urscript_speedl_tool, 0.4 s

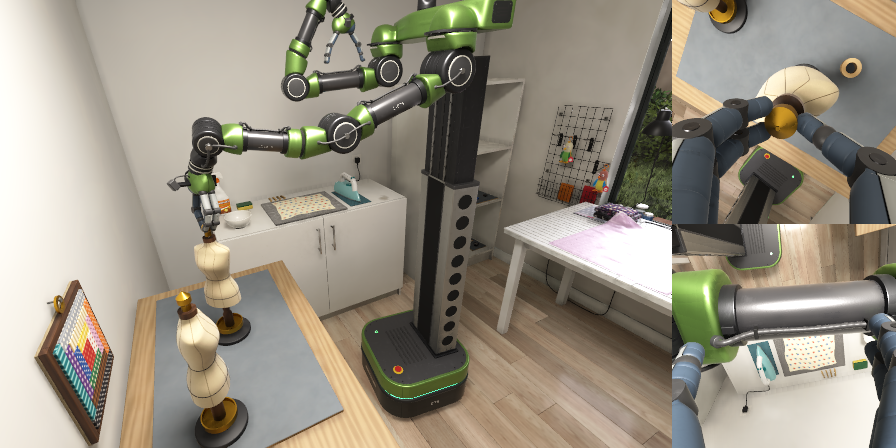R 36 -27 1450, 0 100 0, -96 0 -29, 126, tips 0 -75 146, 12 74 147, -12 74 147. L -369 369 798, 1 96 -27, -75 19 64, 18, tips 0 18 145, 12 -17 147, -12 -17 146. Base. Camera 1599, -2 43 90, 100 5 0

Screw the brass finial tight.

speedl(in_tool([-0.002, -0.001, 0.000, 0.00, 0.00, 0.00]), a=5) # right
rq_move(0) # right
set_thumb([0.000, 0.000, 0.000]) # right
set_index([0.000, 0.000, 0.000]) # right
set_middle([0.000, 0.000, 0.000]) # right
speedl(in_tool([-0.006, -0.001, 0.001, 0.01, 0.61, 2.10]), a=5) # left
rq_move(250) # left
set_thumb([0.000, -0.007, -0.003]) # left
set_index([0.000, 0.009, -0.006]) # left
set_middle([0.000, 0.010, -0.006]) # left
set_base([0.000, 0.000, 0.000])
